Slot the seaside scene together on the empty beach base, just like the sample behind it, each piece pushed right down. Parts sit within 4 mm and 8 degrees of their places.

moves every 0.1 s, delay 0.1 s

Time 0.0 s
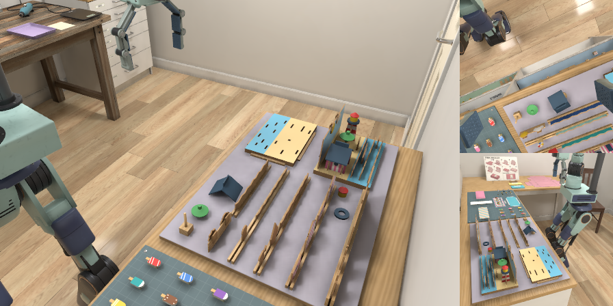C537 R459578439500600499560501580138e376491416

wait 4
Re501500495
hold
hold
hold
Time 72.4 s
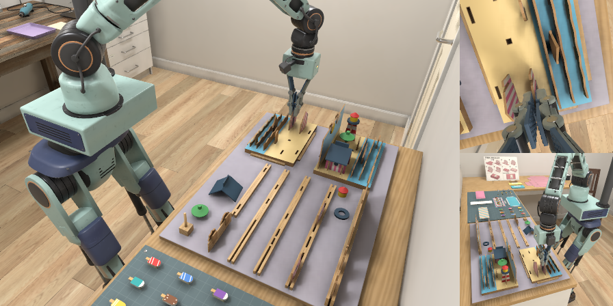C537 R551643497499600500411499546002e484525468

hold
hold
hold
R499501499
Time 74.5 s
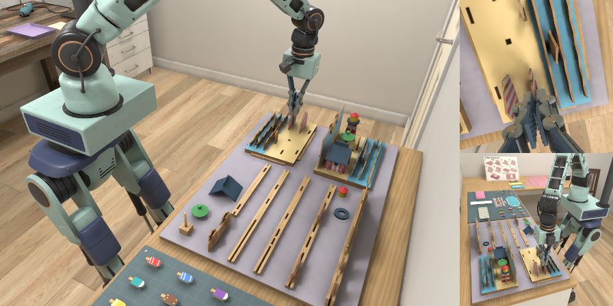C537 R551643497499600500411499546002e484525468

R499502499
R499504499
R499506499
R499506499
hold
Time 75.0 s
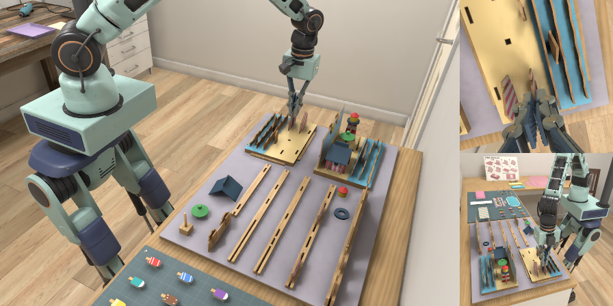C537 R551643497499600500411499546002e484525468

R499504499
R499503499
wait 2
R499500499
R499498499
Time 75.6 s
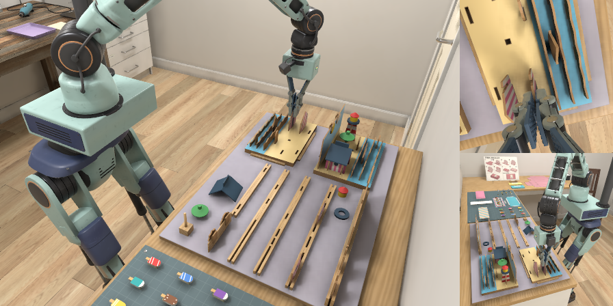C537 R551643497499600500411499546002e484525468

R500497499
R501497499500500501500
hold
hold
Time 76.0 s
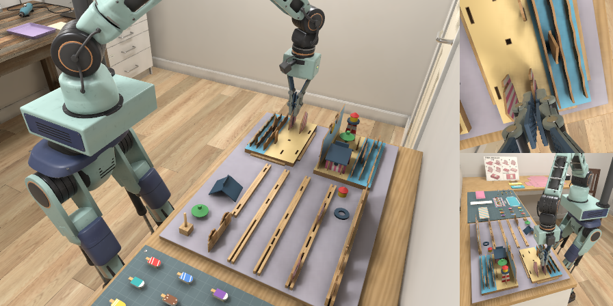C537 R551643497498600501411498546002e484525467

hold
R500500499
hold
R500501499
R500503499499500499500
R500505499
R500506499
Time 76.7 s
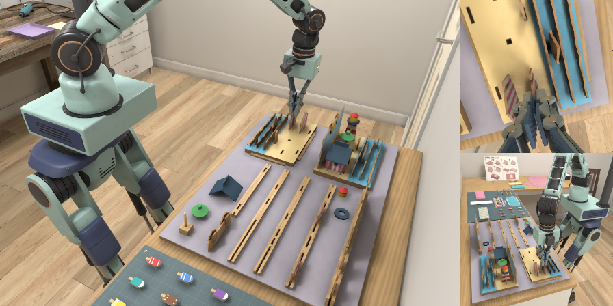C537 R551643497499600501411498546002e484525467

R500505499
R500504499
R500503499
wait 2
R500500499
R499498499
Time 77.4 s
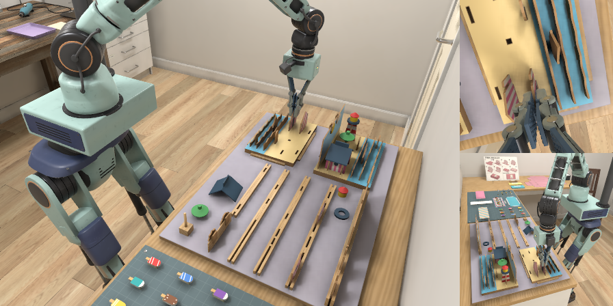C537 R551643497499600500411499546002e485525468

R499497499
R499497499
hold
hold
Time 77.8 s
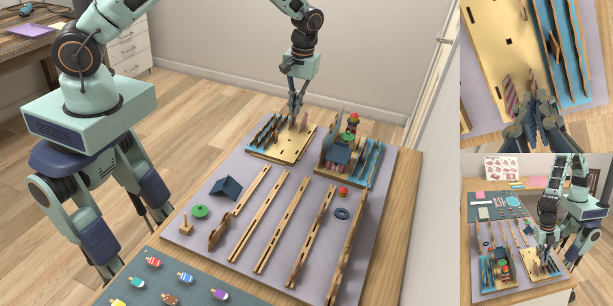C537 R551643497499600501411499546002e484525467

hold
R499500499
hold
R499502498
R499504498
R499506498498500501500
R499506499
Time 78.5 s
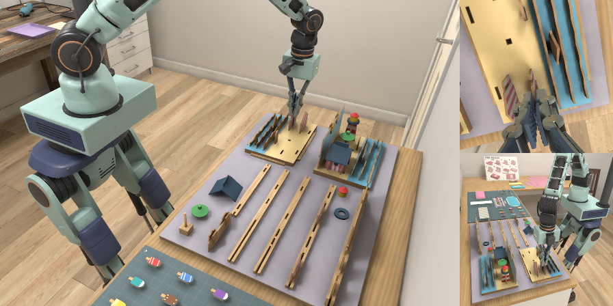C537 R551643497499600501411499546002e484525467

hold
R498503498
hold
hold
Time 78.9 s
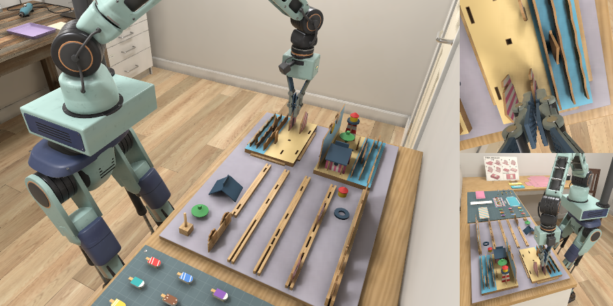C537 R551643497499600499411500546002e484525468

R499500498
R499498498
R499497499500500501500
R500497500
hold
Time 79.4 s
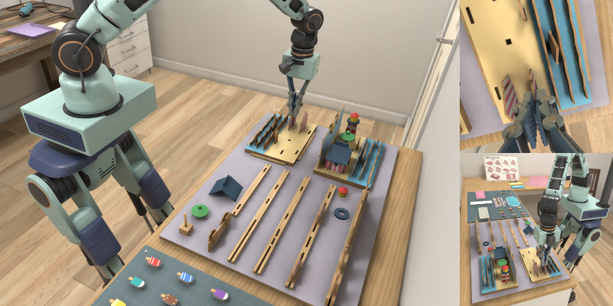C537 R551643497499600500411499546002e484525468

R500500500500500500500
hold
hold
hold
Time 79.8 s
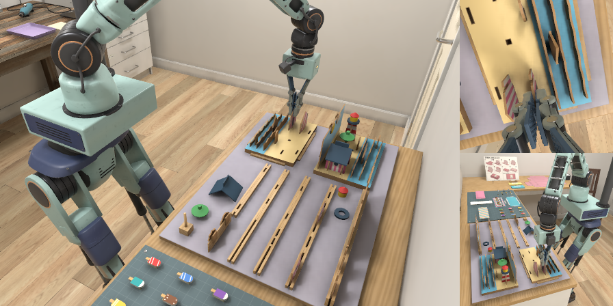C537 R551643497499600500411499546002e484525468

hold
R501501501
R501502501
R500504501
R500504500
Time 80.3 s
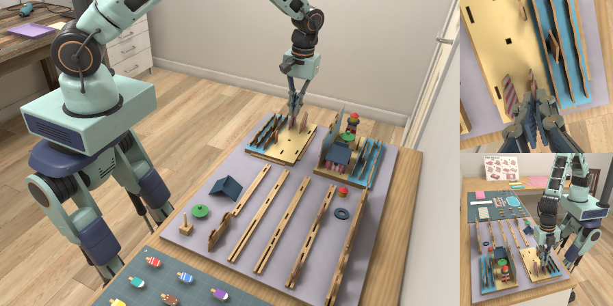C537 R551643497499600500411499546002e484525468

R500505500
R500504500
R500503500
hold
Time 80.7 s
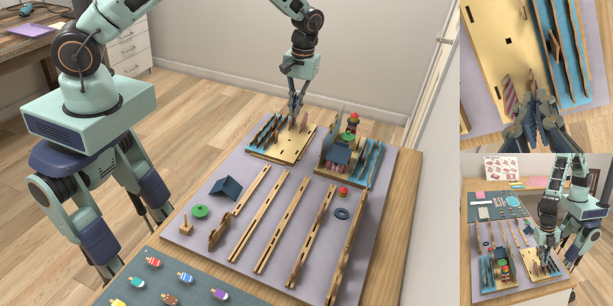C537 R551643497499600500411499546002e485526468

hold
R499500500
R499498500
R499497500
R498497500
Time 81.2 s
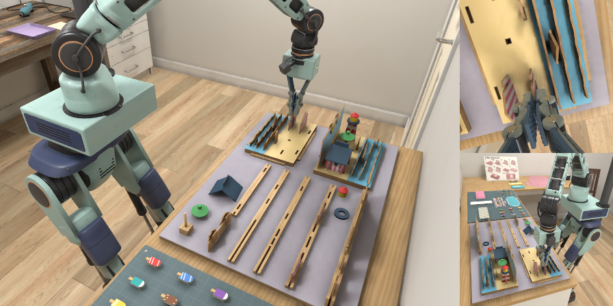C537 R551643497499600500411499546002e484525468

hold
R499500500
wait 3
R499501500500500501500
R499502500
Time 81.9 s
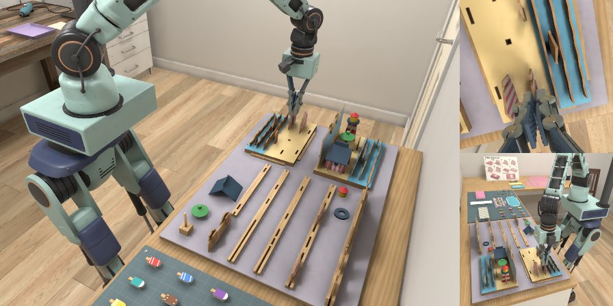C537 R551643497499600500411499546002e484524468

R499504500
R499505500
R499506500
hold
